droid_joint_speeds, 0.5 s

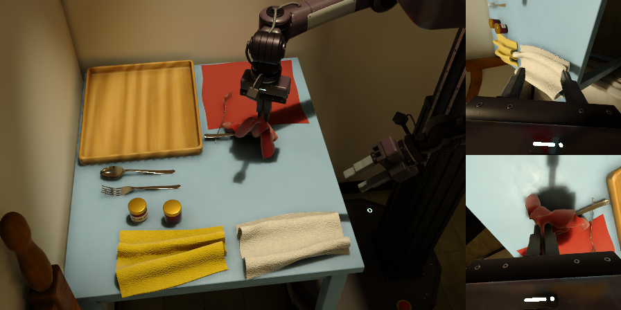R joints -5 3 -19 95 -50 -89 3, 359 -71 128, 0 0 -100, 91 -40 0, 4. L joints -9 39 -100 99 84 -24 -56, 181 149 117, 77 0 -64, -64 0 -77, 58. Torso joints 943. Base. Camera 546 841 1039, -8 -65 -75, -99 12 0

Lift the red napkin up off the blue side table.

[-0.02, 0.09, -0.08, 0.12, 0.01, 0.03, 0.05, 0.95, 0.00, 0.00, 0.00, 0.00, 0.00, 0.00, 0.00, 0.48, 0.000, 0.000, 0.000, 0.000]
